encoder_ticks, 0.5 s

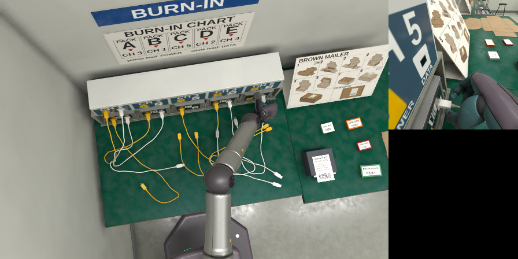R joints 10 74 -29 61 -17 14 117, 719 -362 79, 58 -1 -82, -14 -99 -9, 11, tips 13 29 123, 15 67 125, 7 44 64, -10 42 58, -22 41 52. Torso joints 698. Base. Camera 363 33 1581, 18 -4 -98, -17 -99 0
2164,2888,1723,2739,1853,2213,3374,11,13,29,123,15,67,125,7,44,64,-10,42,58,-22,41,52,698,0,0,2048

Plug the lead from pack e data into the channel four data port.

1926,2844,1542,3102,1916,1927,3434,13,14,27,124,15,67,125,6,43,72,-10,41,64,-22,40,57,697,0,0,2048
